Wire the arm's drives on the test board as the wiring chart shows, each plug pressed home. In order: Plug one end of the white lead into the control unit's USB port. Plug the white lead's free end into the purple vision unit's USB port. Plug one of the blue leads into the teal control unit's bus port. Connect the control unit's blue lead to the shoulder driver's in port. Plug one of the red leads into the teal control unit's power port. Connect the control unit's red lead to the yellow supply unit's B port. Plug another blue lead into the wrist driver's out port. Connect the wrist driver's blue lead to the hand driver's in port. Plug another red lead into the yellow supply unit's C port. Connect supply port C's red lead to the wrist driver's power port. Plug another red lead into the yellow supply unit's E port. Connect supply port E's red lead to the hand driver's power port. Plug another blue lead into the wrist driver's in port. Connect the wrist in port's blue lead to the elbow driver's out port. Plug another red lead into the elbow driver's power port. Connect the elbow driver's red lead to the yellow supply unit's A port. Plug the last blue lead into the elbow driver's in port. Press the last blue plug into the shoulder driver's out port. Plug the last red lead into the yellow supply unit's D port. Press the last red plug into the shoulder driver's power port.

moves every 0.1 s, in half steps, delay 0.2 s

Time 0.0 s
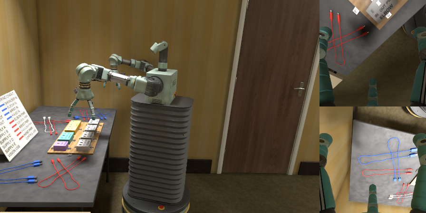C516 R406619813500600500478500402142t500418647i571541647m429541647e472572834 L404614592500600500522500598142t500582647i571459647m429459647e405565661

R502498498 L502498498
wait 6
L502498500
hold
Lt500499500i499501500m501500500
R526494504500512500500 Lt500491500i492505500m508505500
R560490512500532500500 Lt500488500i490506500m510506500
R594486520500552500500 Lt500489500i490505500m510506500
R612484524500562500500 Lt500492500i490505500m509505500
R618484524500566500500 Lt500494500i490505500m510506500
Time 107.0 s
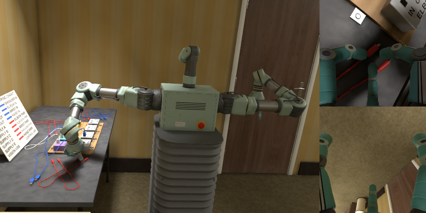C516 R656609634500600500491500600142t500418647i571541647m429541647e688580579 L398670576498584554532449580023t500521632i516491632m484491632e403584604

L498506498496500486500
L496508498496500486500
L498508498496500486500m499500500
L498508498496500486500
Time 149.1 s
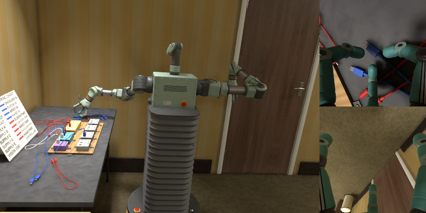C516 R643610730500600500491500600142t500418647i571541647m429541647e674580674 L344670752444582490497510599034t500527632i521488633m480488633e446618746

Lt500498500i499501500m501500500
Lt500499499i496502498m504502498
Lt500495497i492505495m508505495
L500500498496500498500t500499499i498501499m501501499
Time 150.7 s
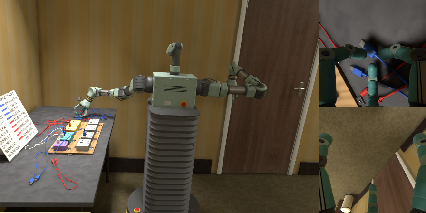C516 R643610730500600500491500600142t500418647i571541647m429541647e674580674 L344674753451583475498527596024t500520632i517490632m483490632e439617743

L502506498
L500508498
L500508498
L500506498
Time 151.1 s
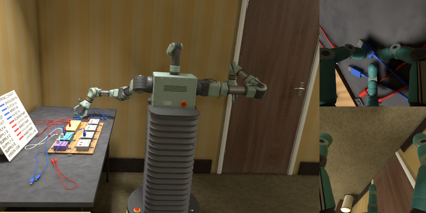C516 R643610730500600500491500600142t500418647i571541647m429541647e674580674 L344675753451584475498527596024t500520632i517490632m483490632e438617743

hold
hold
L496502498t500501501
L494504498
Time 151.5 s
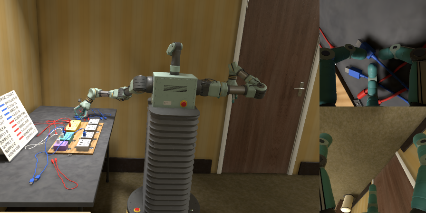C516 R643610730500600500492500600142t500418647i571541647m429541647e674580674 L344676753451584475498527596024t500520632i517490632m483490632e438618743

L494506498m500501501
hold
hold
Lt500496501i497502500m503503500
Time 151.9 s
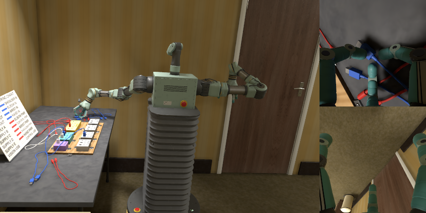C516 R643610729500600500491500600142t500418647i571541647m429541647e674580674 L344676753451584476498527596024t500519632i517490632m483490632e437618742

Li496502500m504503500
Lt500495500m504503500
Lt500496500i496502500m504503500
Lt500496500i496502500m504503500
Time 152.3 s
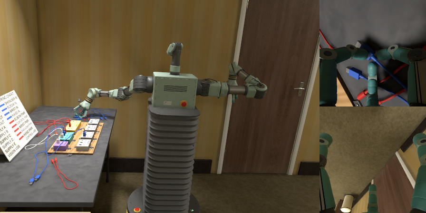C516 R643610730500600500492500600142t500418647i571541647m429541647e674580674 L344676753451584476499527596017t500516633i515492632m486492633e437618742

Lt500496500i500500501m504503500
Lt500496500i500499500m505502500
Lt500500499i499500500m501500499
Lt500498498i494503498m504502497
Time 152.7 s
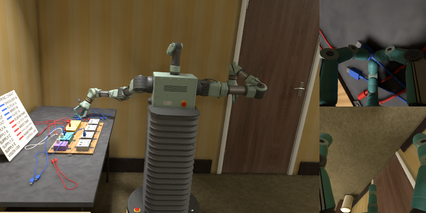C516 R643610730500600500491500600142t500418647i571541647m429541647e674580674 L344676753451584476498527596010t500511633i514493633m489494633e437618742

Lt500497498i493504497m505503496
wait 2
L498500496
L498494496
L498486496
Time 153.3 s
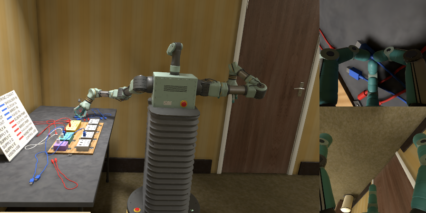C516 R643610730500600500491500600142t500418647i571541647m429541647e674580674 L344676753451584475498527596007t500510632i512493631m491495632e437618742

L498474498t500498498i497501499m504502497
L500462498t500498499i498500500m504502498
L500446498
L500440498
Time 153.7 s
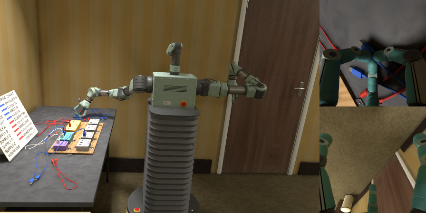C516 R643610730500600500491500600142t500418647i571541647m429541647e674580674 L344674753451584475498527596005t500510632i509495630m491495633e438617743

L500454498
L500476498
hold
hold
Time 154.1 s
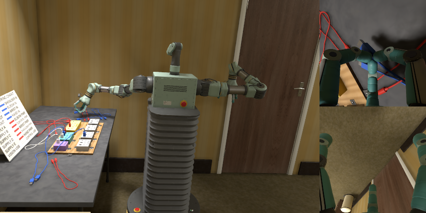C516 R643610730500600500491500600142t500418647i571541647m429541647e674580674 L344665753451584476498527596005t500510633i509495631m491495633e439612746

hold
hold
L500464496
L502430494502500500500t500496497i497502498m506504495
L510410488514492500500t500495497i496502498m507504495
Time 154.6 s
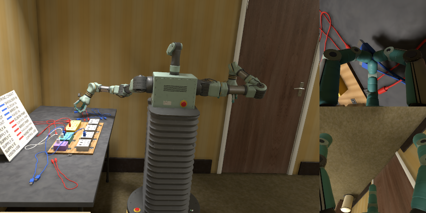C516 R643610730500600500491500600142t500418647i571541647m429541647e674580674 L344664753451584475498527596005t500510633i509495631m491495633e439612746

L518416478526482498500
L530430466538474496500
L536444458542468496500t500495497
L544462450544466494500i498501499m507505495
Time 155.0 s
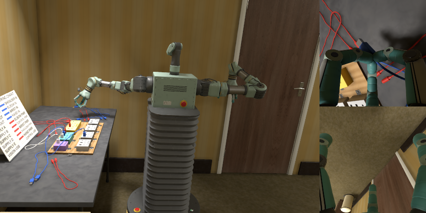C516 R643610730500600500491500600142t500418647i571541647m429541647e674580674 L345651751452586480494520598002t500509632i507496629m492494633e442604750

L546476446542466492500
L550488444542466490500
L550494442542466488500
L552496442542464486500
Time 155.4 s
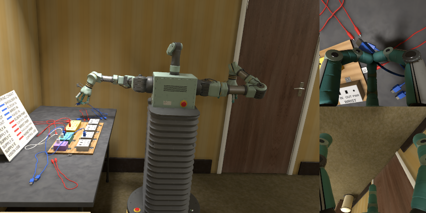C516 R643610730500600500491500600142t500418647i571541647m429541647e674580674 L353643744458591495474493596002t500509632i506496629m492494633e447593754

L552498442540464484500
L552498442538464482500
L550500442538466480500
L550500442538466478500
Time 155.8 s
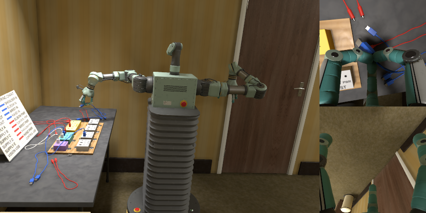C516 R643610730500600500491500600142t500418647i571541647m429541647e674580674 L363643734465593511452472583002t500509633i506496629m492494633e447582754

L550500440538466478500e446438470
L550500442538466476500
L550504442536466474500
L550510444534466474500
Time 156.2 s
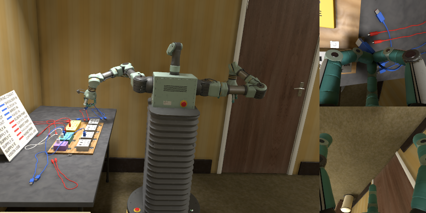C516 R643610730500600500491500600142t500418647i571541647m429541647e674580674 L372643724473592527432461562002t500509633i506496629m492494633e439569751

L548518446530470474500
L538532458522480482500
L526540470
L514530484
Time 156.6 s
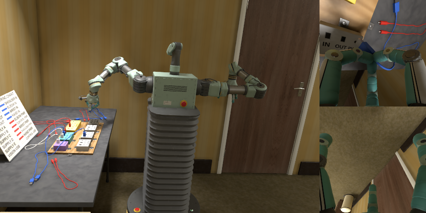C516 R643610729500600500491500600142t500418647i571541647m429541647e674580674 L382645714479588542415463537002t500509632i506496629m492494633e426559741

hold
hold
L500498498
hold
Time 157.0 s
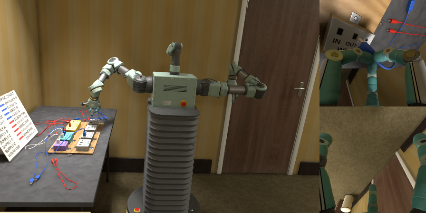C516 R643610730500600500491500600142t500418647i571541647m429541647e674580674 L385650710481587546412464532002t500509632i506496629m492494633e419561737

hold
hold
L498500498
hold
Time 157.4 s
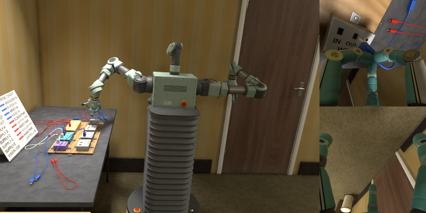C516 R643610730500600500491500600142t500418647i571541647m429541647e674580674 L385650710481587545412465532002t500509632i506496629m492494633e419561737

L498500498
hold
hold
L500508496506500498500e486512490
L500518492512502498500
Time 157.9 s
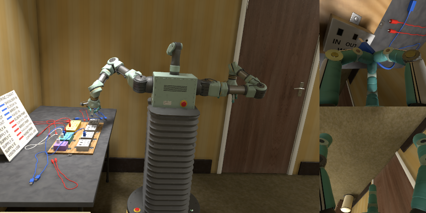C516 R643610730500600500491500600142t500418647i571541647m429541647e674580674 L385651710481587545412465532002t500509632i506496629m492494633e419562737

L500522492514502498500
L498518494512500498500
L500512498
L502508500
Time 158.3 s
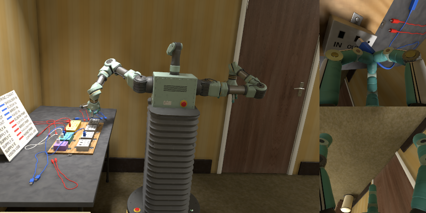C516 R643610730500600500491500600142t500418647i571541647m429541647e674580674 L385654710483584551412464530002t500509632i506496629m492494633e415564734

L504506502
L504504502
L504504502
L504504502
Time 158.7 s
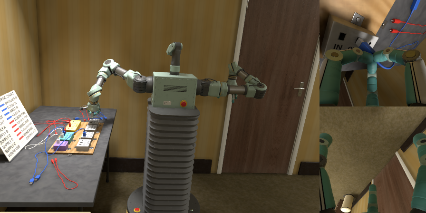C516 R643610730500600500491500600142t500418647i571541647m429541647e674580674 L386656710483583552412464529002t500509632i506496629m492494633e413565732

L502504502
L500504502500500498500
L496502496502500490500
L492498488502500480500
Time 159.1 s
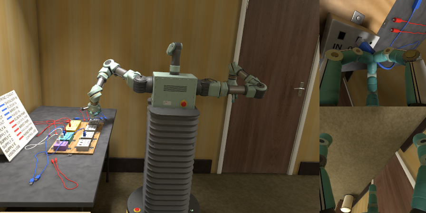C516 R643610730500600500491500600142t500418647i571541647m429541647e674580674 L386657711483584552411464529002t500509632i507496629m492494633e413565733

L488496482502500476500t500494496i497502499m507506494
L488498478502500478500i496502498m508507493
L492500478502500484500t500493495i495503497m509507492
L494502480498500490500
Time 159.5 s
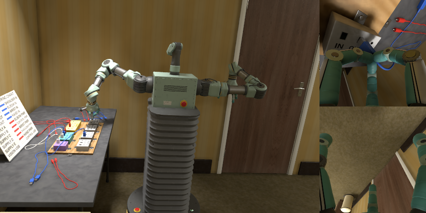C516 R643610730500600500492500600142t500418647i571541647m429541647e674580674 L385656710493584553408473529001t500509632i506496629m492494633e410565730

L496502486488500494500
L498504494476500496500
L500502498466500498500e560524564
L500502500464500498500
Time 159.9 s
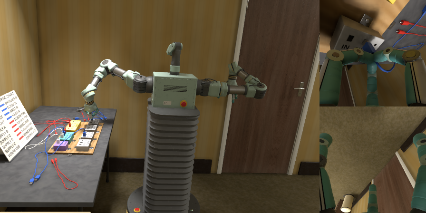C516 R643610729500600500491500600142t500418647i571541647m429541647e674580674 L384657707498586550407480530001t500509632i506497629m492494633e408565728

L500500500464500498500
L500500500464500498500
L500500500464500498500
L498500500462500498500
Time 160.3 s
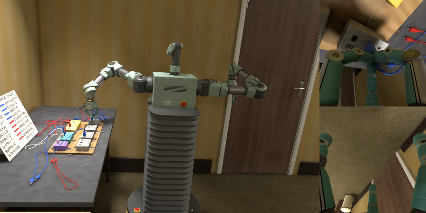C516 R643610730500600499492501600142t500418647i571541647m429541647e674580674 L385657707499595530407488534001t500509632i506497630m492493633e419569738

L498500500462500498500
L498502500466500500500
L500502498476500500500
hold
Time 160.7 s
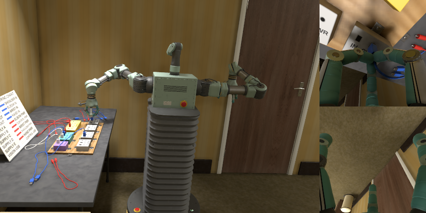C516 R643610730500600500491500600142t500418647i571541647m429541647e674580674 L385657706500600508406497535001t500509632i506497630m492493633e430574747

L498502496
hold
hold
hold
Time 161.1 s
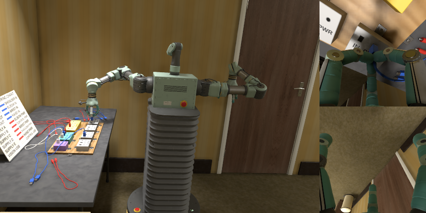C516 R643610730500600500491500600142t500418647i571541647m429541647e674580674 L385657706500600500406500535002t500509632i506497630m492493633e435577749

L498502496t500490493i492505493m513510489
L498504494t500489492i491505492m514511488
L498506494
L498510496
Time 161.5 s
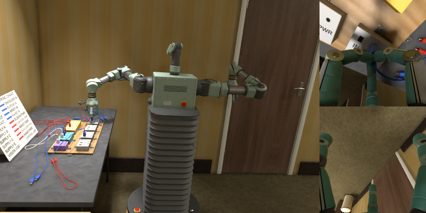C516 R643610730500600500491500600142t500418647i571541647m429541647e674580674 L385657706500600500406500535002t500509632i506497630m492493633e435577749

L498516496
L498520496
L498524496
L496524496
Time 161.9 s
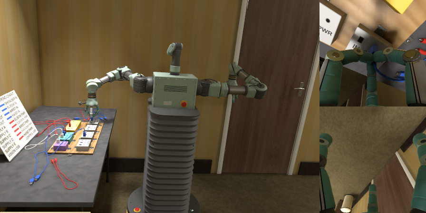C516 R643610730500600500492500600142t500418647i571541647m429541647e674580674 L385657706499600500407499536002t500509632i506497630m492493632e434577749

L498524496
L498526496e500526502
L500526496
L500522496
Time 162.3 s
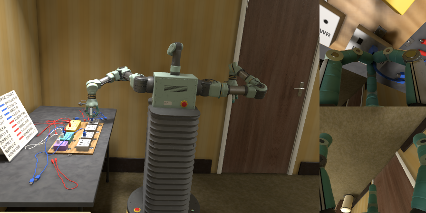C516 R644610729500600500492500600142t500418647i571541647m429541647e674580674 L384659706499600500407499535002t500509631i506496629m492493632e434578749

L500514496
L500506496t500489494i491506495
L500504496t500494496i495503497m510508492
Lt500504499i504498501m499502497
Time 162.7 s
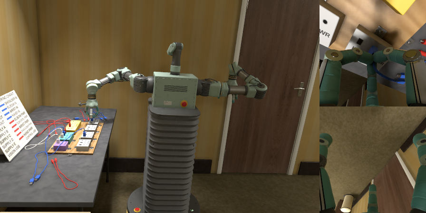C516 R643610730500600500491500600142t500418647i571541647m429541647e674580674 L384659706499600500407499536002t500509632i507496628m491493632e434579749

Lt500510502i510494504m492497500
L498504496t500511502i512493505m491496501
Li508495503m491495502
Lt500507502m493496502
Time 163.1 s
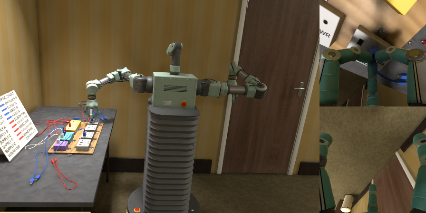C516 R643610730500600500491500600142t500418647i571541647m429541647e674580674 L384660706500600500406500535012t500514631i512493631m488493631e434579749

Lt500502500m494497502
Lt500500499m494498502
Lm499500501
Lt500499500m502501500
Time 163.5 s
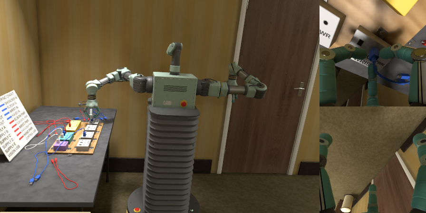C516 R643610730500600500491500600142t500418647i571541647m429541647e674580674 L384660706500600500406500535027t500521633i517490633m481489633e434579749

hold
Lm502501499
hold
L500492498
L500460498m501500500
L498424500500504500500
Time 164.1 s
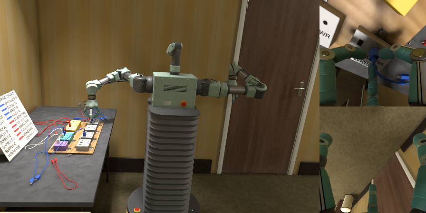C516 R643610730500600500491500600142t500418647i571541647m429541647e674580674 L384660706500600500406500535025t500520633i518490633m482490632e434580749

L490394510496522508500
L478386524492546516500e552460520
L458402548486564522500
L438430568482572524500
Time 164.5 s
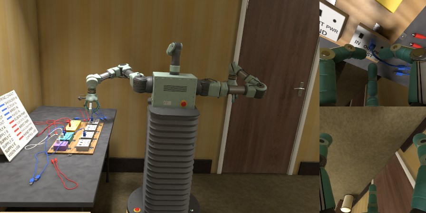C516 R643609729500600500491500600142t500418647i571541647m429541647e674580674 L383646707497600499410498543025t500520633i518490633m483490632e436572750

L422462584476574524500
L414486590474574524500
L410504594470574522500
L414520590468572520500
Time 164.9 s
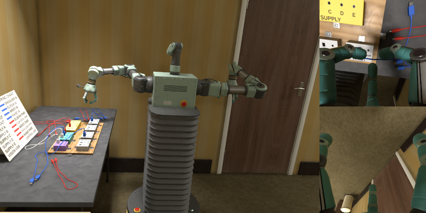C516 R643610730500600500491500600142t500418647i571541647m429541647e674580674 L371634720480598492438494578025t500520633i518490633m483490632e446572753

L426550578466570520500
L440578562464568520500
L464600540462564518500
L482606520464556514500
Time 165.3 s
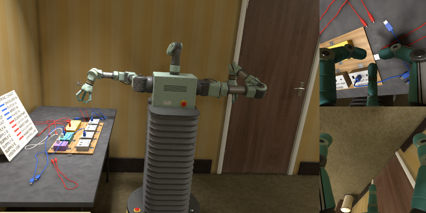C516 R643610730500600500491500600142t500418647i571541647m429541647e674580674 L356639736462591485480508598025t500520633i518490633m483490632e447586754

L494596504476536510500
L498576496
L500546496498504502500
hold
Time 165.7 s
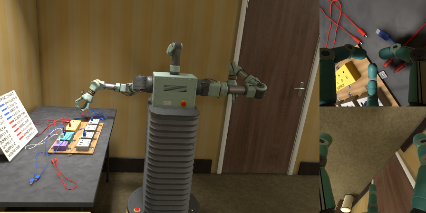C516 R643610730500600500491500600142t500418647i571541647m429541647e674580674 L352657740450584481508527596025t500520633i518490633m483490632e452609751

hold
hold
L484518508502492500500t500503500i502499500m497499500
L470538516502486500500
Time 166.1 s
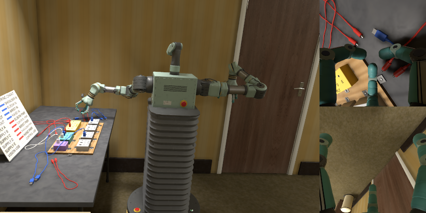C516 R643610730500600500491500600142t500418647i571541647m429541647e674580674 L353662740449584481509528596025t500520633i518490633m483490632e452613750

L466548518500484500500i502499500
L472546514500486500500
L482538510502490500500
L488534504
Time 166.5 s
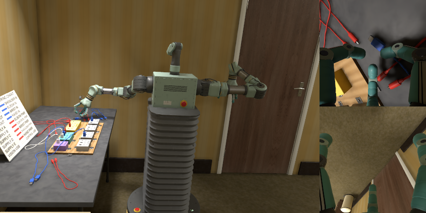C516 R643610730500600500491500600142t500418647i571541647m429541647e674580674 L348668742451584477502527596030t500523633i519489633m480489632e447615748

L494526500
L498522500
L500516500
L500512498
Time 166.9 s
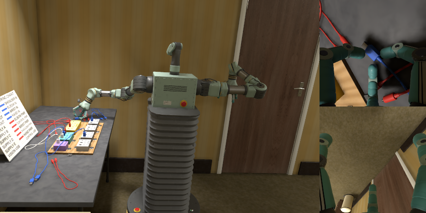C516 R643610730500600500491500600142t500418647i571541647m429541647e674580674 L346674743451584476498527596030t500523633i520488633m480489632e443617745

hold
L502506500
L504506500
L508504502
L510504504
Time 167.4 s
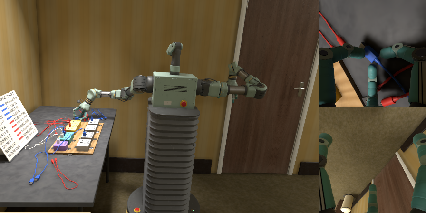C516 R643610729500600500491500600142t500418647i571541647m429541647e674580674 L346676744451584476498526596030t500523632i520488633m481488632e443618744

L510504504m498501501
Lm498501501
hold
hold
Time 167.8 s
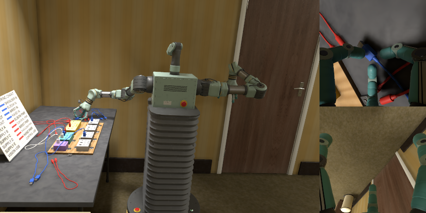C516 R643610730500600500491500600142t500418647i571541647m429541647e674580674 L347676744452584476498526597029t500522632i520488633m481488632e444618745

L500504498498502500500m497501501
L500506496496502500500t500502501
L502508496
hold
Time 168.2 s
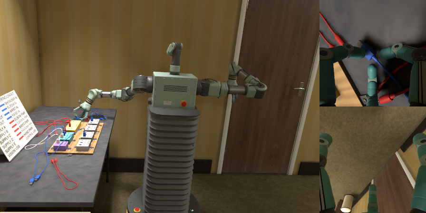C516 R643610730500600500491500600142t500418647i571541647m429541647e674580674 L347676744451584476498526596029t500522632i520488633m481488632e444619745

Lt500495501i496503500m503502501
Lm504502501
Lt500495500i496503500
Lt500496500i495502500m504503500
